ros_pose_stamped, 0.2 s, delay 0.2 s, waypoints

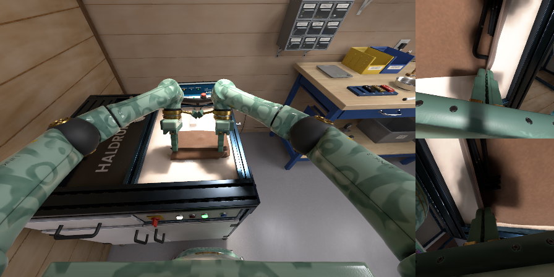R 474 -50 946, -49 2 -87, 87 -3 -49, 2. L 478 131 945, -48 1 -88, -88 2 48, 2. Base. Head 0 49. Camera 139 0 1387, 66 0 -75, 0 -100 0
right_pose: {position: {x: 0.4739, y: -0.0504, z: 0.9457}, orientation: {x: -0.696, y: -0.673, z: 0.175, w: 0.180}}
right_gripper: {position: 0.0023}
left_pose: {position: {x: 0.4778, y: 0.1306, z: 0.9447}, orientation: {x: 0.678, y: -0.692, z: -0.176, w: 0.176}}
left_gripper: {position: 0.0019}
base: {forward: 0.0000, left: 0.0000, turn_left: 0.000}
head: {pan: 0.000, tilt: 0.850}

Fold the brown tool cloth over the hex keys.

right_pose: {position: {x: 0.4778, y: -0.0504, z: 0.9412}, orientation: {x: -0.693, y: -0.670, z: 0.186, w: 0.190}}
right_gripper: {position: 0.0050}
left_pose: {position: {x: 0.4816, y: 0.1305, z: 0.9400}, orientation: {x: 0.674, y: -0.689, z: -0.190, w: 0.187}}
left_gripper: {position: 0.0000}
base: {forward: 0.0002, left: -0.0001, turn_left: 0.000}
head: {pan: 0.002, tilt: 0.851}
